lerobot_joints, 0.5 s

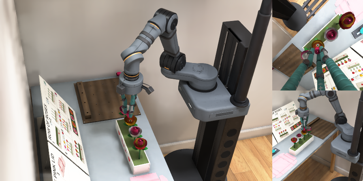R joints 26 -65 16 98 -22 78 15, 469 138 194, 0 -1 -100, -3 100 -1, 22. Torso joints 717. Base. Camera 821 1331 1332, -23 -74 -63, -96 27 5
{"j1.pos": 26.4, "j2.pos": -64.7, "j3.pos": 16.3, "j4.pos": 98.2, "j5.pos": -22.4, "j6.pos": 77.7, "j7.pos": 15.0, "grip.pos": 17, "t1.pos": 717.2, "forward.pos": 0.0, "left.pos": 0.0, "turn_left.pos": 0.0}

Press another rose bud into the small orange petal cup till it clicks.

{"j1.pos": 26.5, "j2.pos": -65.6, "j3.pos": 16.6, "j4.pos": 99.4, "j5.pos": -21.8, "j6.pos": 75.9, "j7.pos": 16.5, "grip.pos": 13, "t1.pos": 717.1, "forward.pos": 0.0, "left.pos": 0.1, "turn_left.pos": 0.0}
